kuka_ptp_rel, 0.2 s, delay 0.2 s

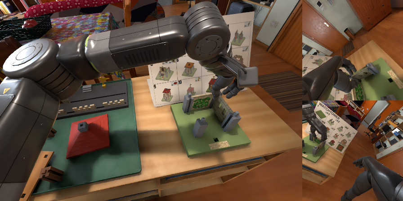R joints 150 81 -78 100 -79 104 -169, 429 -433 306, 0 0 -100, 98 22 0, 96, tips 15 -12 123, 21 106 124, 4 106 125, -13 107 122, -28 104 102. L joints 120 10 -83 89 85 -61 18, 545 -134 137, 8 -1 -100, -44 90 -5, 21, tips 15 -28 124, 24 -65 126, 7 -65 125, -10 -39 62, -21 -40 56. Torso joints 87. Base. Camera 252 13 419, 65 16 -74, 17 -98 -6

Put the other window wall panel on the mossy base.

R: PTP_REL {A1 0.02, A2 0.04, A3 0.02, A4 -0.09, A5 0.00, A6 0.02, A7 -0.10}
L: PTP_REL {A1 0.59, A2 7.59, A3 -0.28, A4 7.00, A5 -1.61, A6 -1.37, A7 5.22}
L: SET_ring({ring_x 0.1, ring_y 0.4, ring_z 1.5})
L: SET_little({little_x -0.5, little_y -0.1, little_z 1.4})
